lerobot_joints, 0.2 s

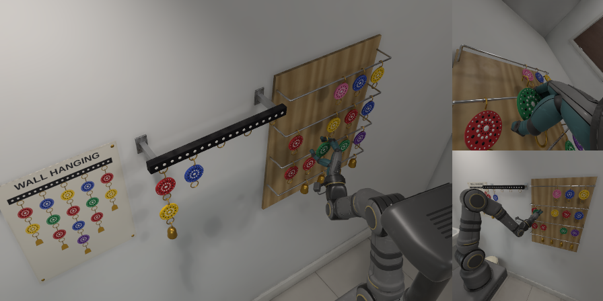R joints 13 12 -8 133 9 -78 52, 520 -178 1177, 100 1 0, 1 -77 64, 37, tips 13 12 105, 18 64 105, 3 60 105. Torso joints 564. Base. Camera -203 653 2167, 60 -40 -69, -55 -84 1
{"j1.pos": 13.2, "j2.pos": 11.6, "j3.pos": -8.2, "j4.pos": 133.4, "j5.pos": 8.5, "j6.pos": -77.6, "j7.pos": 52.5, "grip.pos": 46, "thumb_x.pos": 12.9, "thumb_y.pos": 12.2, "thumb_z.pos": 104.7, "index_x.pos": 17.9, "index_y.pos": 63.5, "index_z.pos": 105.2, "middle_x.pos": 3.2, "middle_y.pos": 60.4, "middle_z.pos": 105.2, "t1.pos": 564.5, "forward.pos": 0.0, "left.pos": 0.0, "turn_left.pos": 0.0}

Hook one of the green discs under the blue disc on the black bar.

{"j1.pos": 5.8, "j2.pos": 8.6, "j3.pos": -1.8, "j4.pos": 138.1, "j5.pos": 20.5, "j6.pos": -81.3, "j7.pos": 44.1, "grip.pos": 28, "thumb_x.pos": 13.6, "thumb_y.pos": 16.1, "thumb_z.pos": 104.7, "index_x.pos": 17.7, "index_y.pos": 60.3, "index_z.pos": 105.1, "middle_x.pos": 3.2, "middle_y.pos": 60.3, "middle_z.pos": 105.2, "t1.pos": 564.5, "forward.pos": 0.1, "left.pos": 0.0, "turn_left.pos": 0.0}
